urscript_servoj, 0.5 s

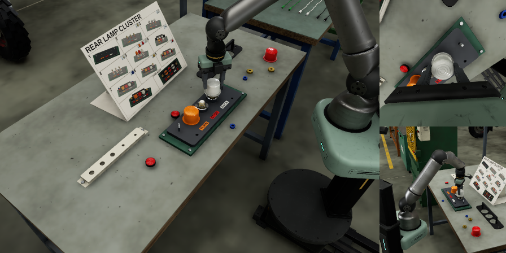R joints 42 33 47 103 -29 56 87, 539 -65 99, 0 0 -100, -94 -33 0, 53. Torso joints 461. Base. Camera 566 834 810, 5 -69 -73, -100 -7 1
servoj([0.7394, 0.5803, 0.8147, 1.7980, -0.5030, 0.9831, 1.5167])
rq_move(132)
set_torso([0.461])
set_base([0.000, 0.000, 0.0000])

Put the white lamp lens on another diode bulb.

servoj([0.7277, 0.5954, 0.7974, 1.8121, -0.5157, 0.9547, 1.5266])
rq_move(157)
set_base([0.000, 0.000, -0.0002])
